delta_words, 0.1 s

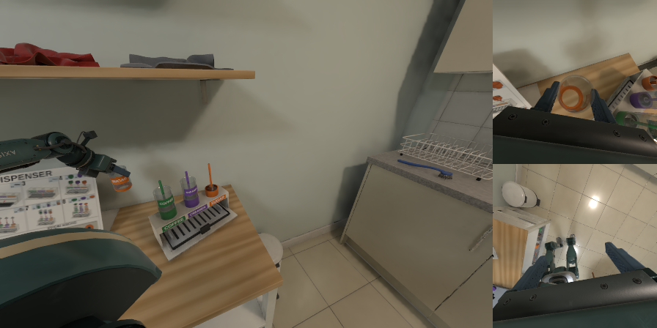R 422 56 75, 0 100 0, 83 0 -56, 110. L -481 308 537, 13 76 64, 98 -1 -19, 57. Base. Head 34 27. Camera 553, 0 45 89, 100 0 0

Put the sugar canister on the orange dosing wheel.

R right 0 L right 31 up 14 away 45 ccw 1 close 5 B500500500
